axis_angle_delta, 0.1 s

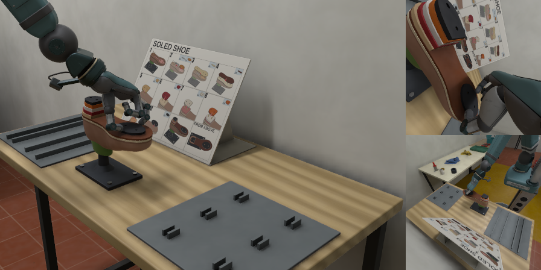R 359 450 933, 47 -2 -88, -1 100 -3, 28, tips 16 17 107, 16 76 108, 6 45 63. Base. Camera 1160 -96 1306, -67 64 -37, 69 73 0

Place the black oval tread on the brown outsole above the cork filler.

position: 0.0 0.0 0.0; gripper: 2.4; thumb: 0.0 0.1 0.0; index: 0.0 -0.2 0.0; middle: 0.0 0.0 0.0
base: 0.0 0.0 0.0
